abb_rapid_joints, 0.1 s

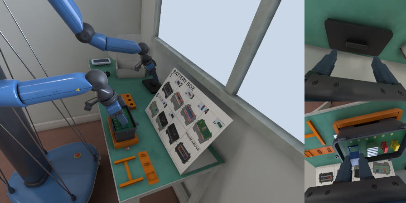R joints -17 -8 104 0 -72 -1, 454 -99 127, 37 12 -92, -31 95 0, 21. L joints 16 21 59 -3 -56 7, 623 376 85, 39 15 -91, -36 93 0, 86. Torso joints 789. Base. Camera 505 -624 621, 10 80 -60, 99 -6 8
T_ROB_R: MoveAbsJ [-17.2,-8.4,103.8,0.4,-72.2,-1.0], vmax, fine, tool0;
T_ROB_R: g_MoveTo 20.7;
T_ROB_L: MoveAbsJ [15.5,21.5,58.7,-3.0,-55.7,7.0], vmax, fine, tool0;
T_ROB_L: g_MoveTo 86.0;
Set_torso [789.2];
Set_base [0.0,0.0,0.0];

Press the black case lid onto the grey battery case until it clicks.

T_ROB_R: MoveAbsJ [-17.0,-8.3,103.2,0.5,-71.7,-1.2], vmax, fine, tool0;
T_ROB_R: g_MoveTo 12.6;
Set_base [-0.3,0.0,0.0];
